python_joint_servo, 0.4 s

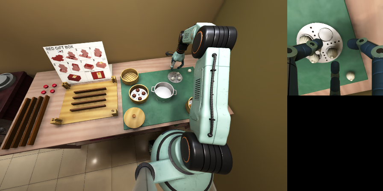R joints 15 52 68 2 57 36, 610 -168 92, 0 1 -100, 60 -80 -1, 50, tips 0 -33 147, 29 17 147, -29 16 146. Torso joints 321. Base. Camera 33 199 705, 48 -8 -87, -16 -99 0
arm.servo_j([0.270, 0.900, 1.181, 0.030, 0.998, 0.636])
arm.gripper.move(0.050)
arm.move_thumb(0.000, -0.033, 0.147)
arm.move_index(0.029, 0.017, 0.147)
arm.move_middle(-0.029, 0.016, 0.146)
torso.move(0.321)
base.move(0.000, 0.000, 0.000)

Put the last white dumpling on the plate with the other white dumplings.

arm.servo_j([0.408, 1.006, 1.004, 0.034, 1.071, 0.498])
arm.move_index(0.029, 0.016, 0.147)
arm.move_middle(-0.028, 0.016, 0.146)
